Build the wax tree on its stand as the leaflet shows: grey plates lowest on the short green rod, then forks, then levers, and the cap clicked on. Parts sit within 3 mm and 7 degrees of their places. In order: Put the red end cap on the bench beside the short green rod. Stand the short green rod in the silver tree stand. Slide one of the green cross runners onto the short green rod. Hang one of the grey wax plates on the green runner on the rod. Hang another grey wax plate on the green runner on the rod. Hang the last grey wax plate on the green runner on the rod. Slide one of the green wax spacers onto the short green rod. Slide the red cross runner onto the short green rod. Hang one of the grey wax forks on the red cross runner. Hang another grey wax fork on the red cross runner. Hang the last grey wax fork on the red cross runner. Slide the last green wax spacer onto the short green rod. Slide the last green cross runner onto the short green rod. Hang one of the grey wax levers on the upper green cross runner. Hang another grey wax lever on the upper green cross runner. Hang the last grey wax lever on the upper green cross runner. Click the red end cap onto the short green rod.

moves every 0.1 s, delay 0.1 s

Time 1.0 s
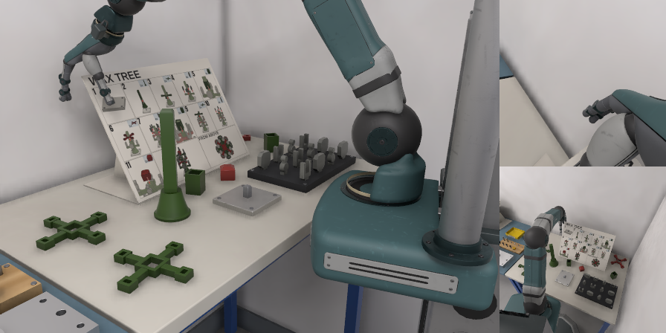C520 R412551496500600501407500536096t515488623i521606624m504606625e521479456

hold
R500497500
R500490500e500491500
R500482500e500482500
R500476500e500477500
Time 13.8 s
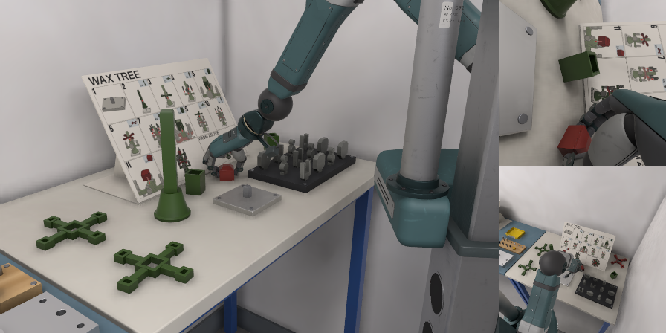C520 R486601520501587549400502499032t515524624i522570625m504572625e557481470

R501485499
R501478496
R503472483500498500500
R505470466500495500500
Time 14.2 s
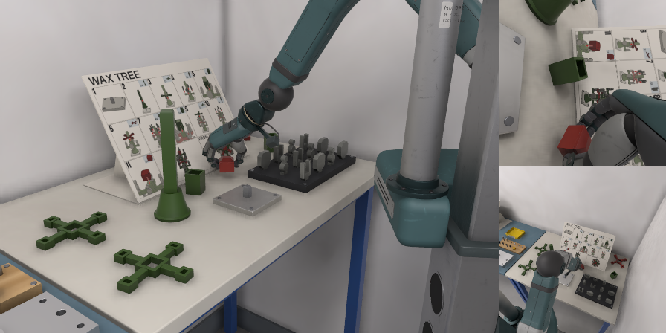C520 R486593517500587549400501497032t515524624i522570625m504572625e562475467

R509477445500491500500
R512488431500488499500
R512497426500487499500
R509500427499486500500
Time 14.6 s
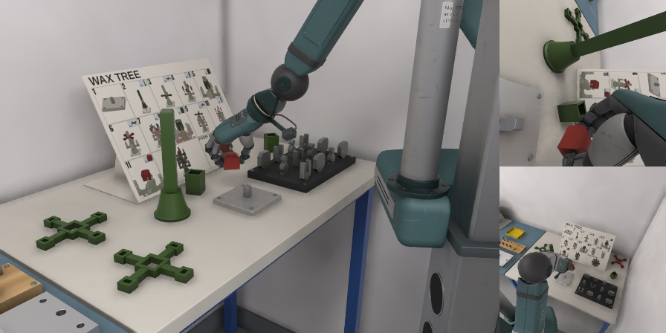C520 R490586496494587549401502484032t515524624i522570625m504572625e568468457

R503501431499486500500
R496501435499486500500
R488501438499486500500
R482502441499486499500
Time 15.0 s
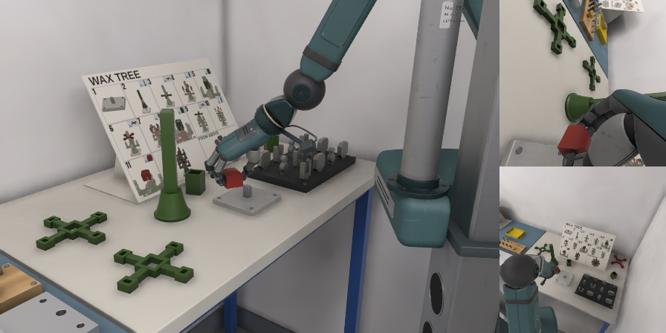C520 R490586466483587546407501463032t515524624i522570625m504572625e571464445

R478507445499487499500
R478514451500489500500
R483524463500492501500
R489530476500495500500
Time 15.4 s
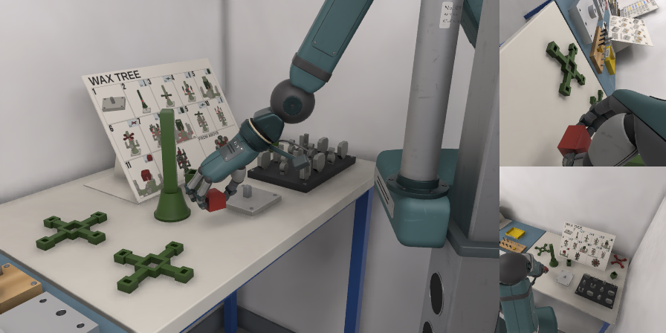C520 R482590449477587543413502450032t515524624i522570625m504572625e566466441

R494527487
R498520494
R501512497
R500506498500500501500
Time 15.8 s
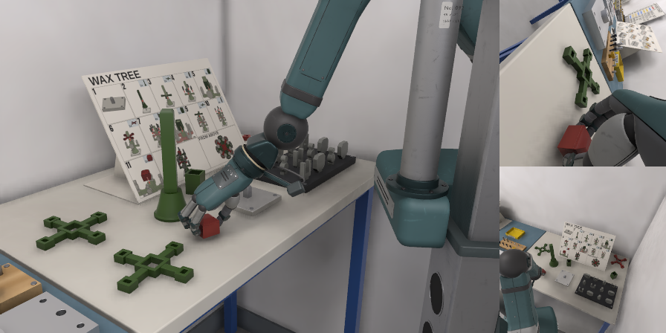C520 R480600444476587542415502447032t515524624i522570625m504572625e556473439

R500503499
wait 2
Rt500505499i500496499m500498500
Rt500499500i500499500m500499500
Rt500498500i500502500m500502500
Rt500496500i500504500m500505500
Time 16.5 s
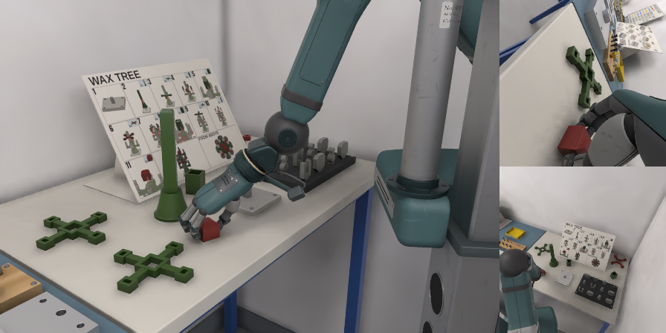C520 R480601444475587542415502447034t515522624i522570625m504572625e555474439

Rt500492500i500509500m500509500
Rm500506500
Rt500495500
hold
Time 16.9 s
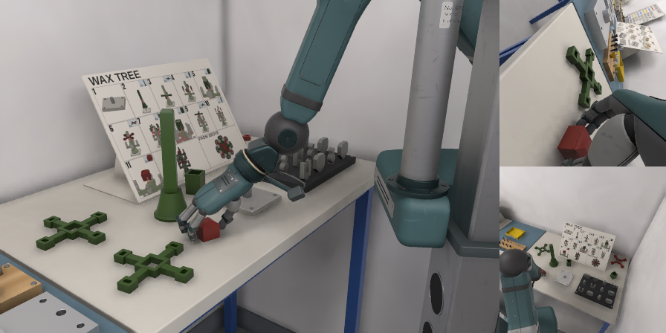C520 R480601444475587542415502447049t515515624i522579625m504579625e555474439

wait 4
R500497500
R500493500
R501487500
R501481500
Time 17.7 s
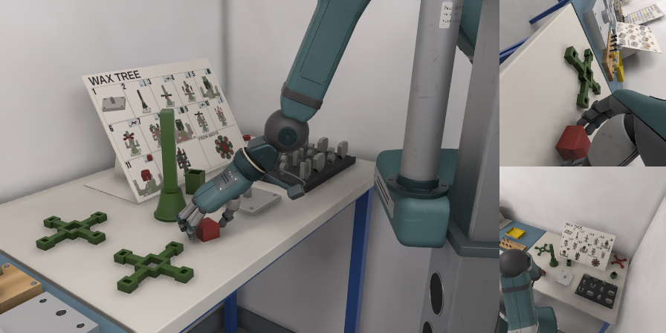C520 R480599444475587542415501447050t515514624i522579625m504579625e557472439

R500471500
R500461500t500505500i500495500m500495500
R501451500i499498500m500499500
R500443501i500496500m500496500
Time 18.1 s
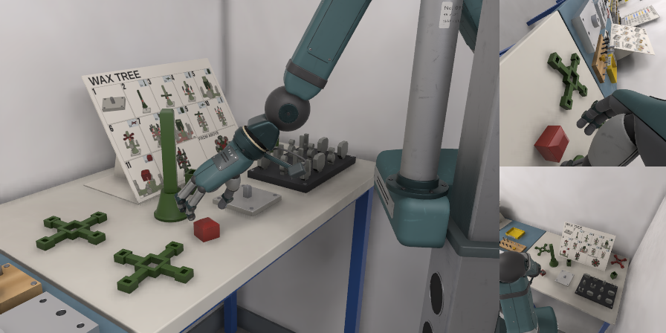C520 R480586444475587542415501447046t515516624i522577625m504577625e569465439

R495438505499502499500t500504500i500498500m500499500
R488438511497505499500t500501500i500498500m500498500
R476439523494511498500t500504500i500497500
R466442535492516497500t500499500i500499500
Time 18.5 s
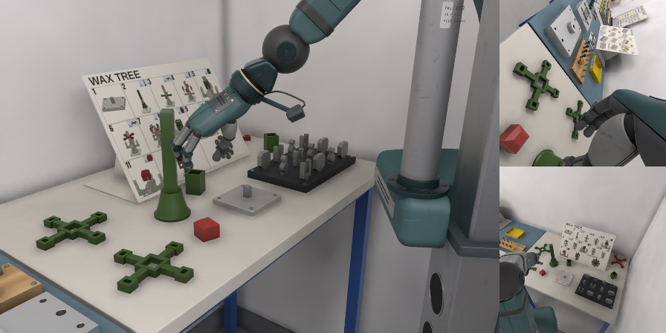C520 R477561447478588541413501451040t515520624i521575625m504575625e583459439

R462454544491518497500
R463467546491518497500i500501500
R472482537493514498500
R483493525496509500500
